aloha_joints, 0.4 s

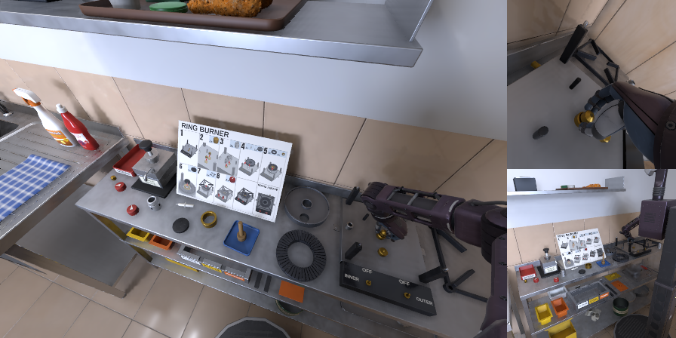R joints 72 52 -113 78 62 -82 148, 439 -414 53, 0 0 -100, -33 -95 0, 21, tips 13 21 104, 20 55 105, 5 54 105, -9 36 47, -18 35 42. Torso joints 811. Base. Camera 130 1 681, 67 4 -74, 5 -100 0
[1.258, 0.911, -1.974, 1.353, 1.080, -1.423, 2.586, 0.26, 0.013, 0.021, 0.104, 0.020, 0.055, 0.105, 0.005, 0.054, 0.105, -0.009, 0.036, 0.047, -0.018, 0.035, 0.042, 0.811, 0.000, 0.000, 0.000]

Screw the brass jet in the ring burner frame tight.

[1.295, 0.904, -2.030, 1.362, 1.103, -1.404, 2.593, 0.27, 0.013, 0.022, 0.104, 0.020, 0.055, 0.105, 0.005, 0.056, 0.105, -0.008, 0.033, 0.052, -0.018, 0.033, 0.049, 0.810, 0.000, 0.000, 0.000]
